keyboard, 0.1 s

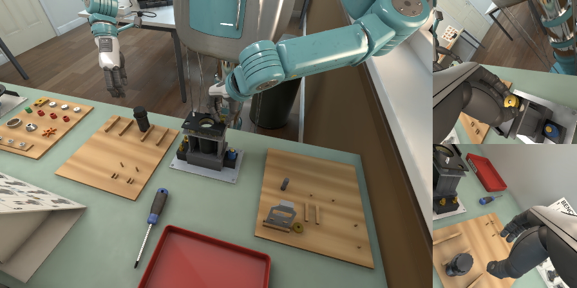R -281 364 560, 0 100 0, 10 0 -99, 50, tips 15 14 124, 21 80 126, 4 79 125. L 20 383 442, -1 100 0, 67 1 -74, 12, tips 17 -33 124, 21 -65 125, 4 -54 123. Base. Camera 567, 0 74 67, 100 -1 0

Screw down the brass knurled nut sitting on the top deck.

L> e6 x12
